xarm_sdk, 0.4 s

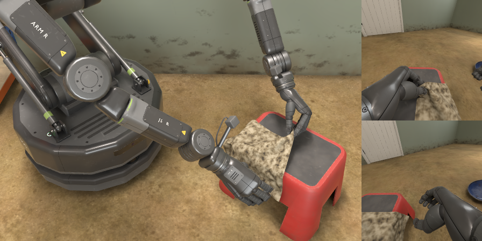R 661 136 277, 10 63 -77, 99 -15 0, 41, tips 15 19 124, 21 75 125, 4 74 125, -13 75 122, -28 77 109. L 609 339 275, 23 -60 -77, -93 -36 0, 0, tips 16 -44 125, 22 -56 127, 5 -48 124, -13 -47 121, -28 -49 109. Camera 967 -396 1103, -54 46 -71, 67 74 -3
right.set_servo_cartesian([661.2, 136.4, 277.3, 180.0, -39.9, 81.2])
right.set_gripper_position(360)
right.move_thumb(15.5, 18.9, 124.4)
right.move_index(21.1, 74.7, 125.3)
right.move_middle(4.1, 74.4, 125.3)
right.move_ring(-12.6, 75.0, 121.8)
right.move_little(-27.8, 77.3, 108.9)
left.set_servo_cartesian([609.5, 339.1, 275.3, 180.0, -39.9, -69.2])
left.set_gripper_position(0)
left.move_thumb(16.0, -44.4, 125.2)
left.move_index(21.9, -55.7, 127.0)
left.move_middle(4.7, -47.8, 124.4)
left.move_ring(-12.6, -46.9, 121.2)
left.move_little(-27.9, -49.3, 109.5)

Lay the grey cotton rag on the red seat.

right.set_servo_cartesian([664.3, 112.0, 297.9, 180.0, -39.9, 81.1])
right.move_thumb(15.2, 18.5, 124.4)
right.move_index(20.6, 74.9, 125.2)
right.move_middle(4.2, 74.3, 125.3)
right.move_ring(-12.5, 74.2, 121.7)
right.move_little(-27.7, 77.3, 108.8)
left.set_servo_cartesian([618.1, 349.6, 269.5, 179.5, -38.3, -65.7])
left.move_thumb(21.2, -90.4, 97.2)
left.move_index(18.5, -27.0, 112.4)
left.move_middle(5.0, -36.9, 117.9)
left.move_ring(-12.6, -46.8, 121.1)
left.move_little(-27.9, -49.2, 109.5)
